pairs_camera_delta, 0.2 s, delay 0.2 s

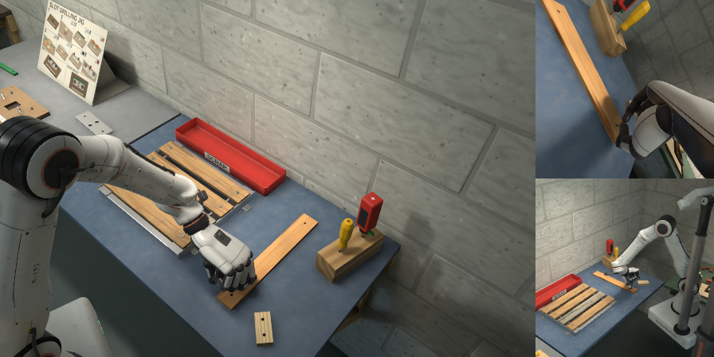R -98 285 1093, -6 90 43, 95 18 -25, 0, tips 25 54 155, 26 78 156, 9 64 89, -15 61 79, -31 59 72. Base. Camera 1875, 2 -71 -71

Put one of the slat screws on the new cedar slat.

position x=+1 y=+7 z=+2 rotation rx=+0.0 ry=+0.0 rz=-0.1 thumb thumb_x=+1 thumb_y=+5 thumb_z=-2 index index_x=+1 index_y=-4 index_z=-2 middle middle_x=+0 middle_y=+0 middle_z=+0 ring ring_x=+0 ring_y=+0 ring_z=+0 little little_x=+1 little_y=+0 little_z=-1
